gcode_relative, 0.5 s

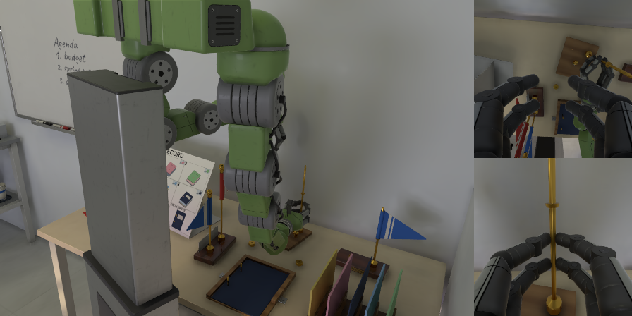R 601 60 120, 94 33 0, 33 -94 0, 2, tips 19 -8 146, 18 9 146, -18 9 147, -18 -9 146. L 547 195 333, 0 0 -100, 35 -94 0, 34, tips 18 25 147, 18 -25 146, -18 -25 146, -18 25 146. Base. Camera -428 -737 815, 62 70 -36, 75 -66 2

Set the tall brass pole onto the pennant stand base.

T1 G91 G1 X0.4 Y-7.0 Z31.6 A0.3 B-0.2 C-2.0 S0.0
T2 G91 G1 X0.0 Y0.0 Z0.0 A0.0 B0.0 C0.0 S34.6
